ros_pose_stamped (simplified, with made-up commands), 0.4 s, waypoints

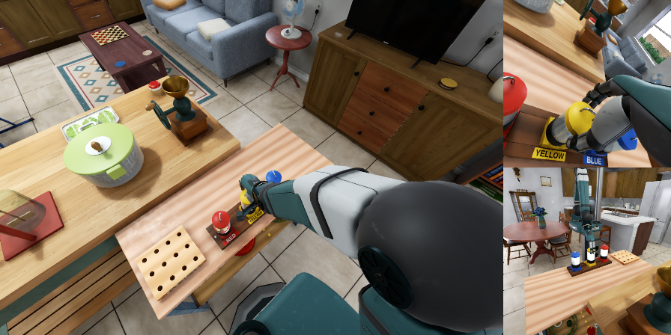R 180 474 138, -3 4 -100, 33 94 2, 62, tips 15 8 124, 24 85 126, 7 85 125. Base. Head 50 57. Camera -15 227 805, 35 42 -84, 77 -64 0
pose: {position: {x: 0.1804, y: 0.4739, z: 0.1376}, orientation: {x: -0.167, y: -0.986, z: -0.015, w: 0.018}}
gripper: {position: 0.0616}
thumb: {thumb_x: 0.0148, thumb_y: 0.0084, thumb_z: 0.1245}
index: {index_x: 0.0236, index_y: 0.0849, index_z: 0.1256}
middle: {middle_x: 0.0067, middle_y: 0.0852, middle_z: 0.1250}
base: {forward: 0.0000, left: 0.0000, turn_left: 0.000}
head: {pan: 0.872, tilt: 0.995}

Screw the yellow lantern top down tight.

pose: {position: {x: 0.1766, y: 0.4733, z: 0.1369}, orientation: {x: 0.164, y: -0.953, z: -0.052, w: -0.249}}
gripper: {position: 0.0550}
thumb: {thumb_x: 0.0148, thumb_y: 0.0134, thumb_z: 0.1245}
index: {index_x: 0.0236, index_y: 0.0809, index_z: 0.1256}
middle: {middle_x: 0.0067, middle_y: 0.0802, middle_z: 0.1250}
